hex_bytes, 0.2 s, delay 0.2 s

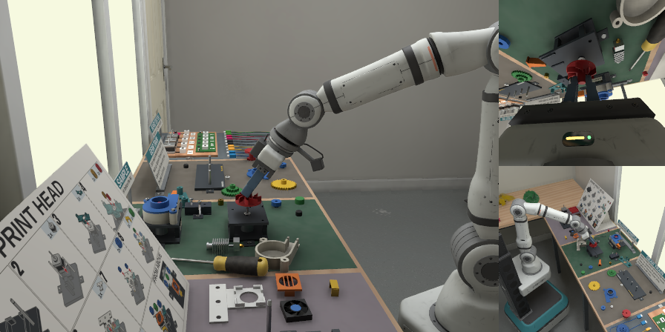R 2 337 869, -52 84 14, -27 0 -96, 14. Camera 1244, 0 31 95, 100 -1 0

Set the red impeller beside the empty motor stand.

97868A79C8217FC856FFF
